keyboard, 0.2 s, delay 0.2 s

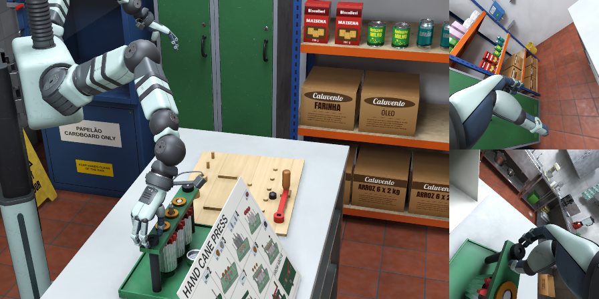R -186 847 1183, 0 100 0, -58 0 -81, 38, tips 13 13 104, 20 63 105, 5 65 105, -8 34 53. L -245 767 2239, 0 100 0, -93 0 -36, 81, tips 13 10 103, 18 -89 104, 3 -89 105, -11 -90 102. Base. Camera 1013, -1 47 88, 100 3 0

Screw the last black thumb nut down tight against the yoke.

R> a1 q24 x2
